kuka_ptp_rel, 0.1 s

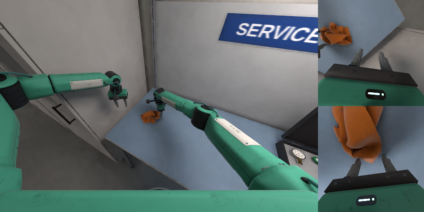R joints 66 -3 -82 34 -112 76 -70, 735 -5 25, 0 -1 -100, 95 30 0, 63. L joints 96 40 -113 86 -84 72 -130, 660 261 193, 0 0 -100, -11 99 0, 48. Torso joints 781. Base. Head 0 46. Camera 138 2 723, 69 0 -72, 0 -100 0

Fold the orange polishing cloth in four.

R: PTP_REL {A1 -0.02, A2 -0.12, A3 -0.01, A4 -0.21, A5 0.00, A6 -0.07, A7 -0.08}
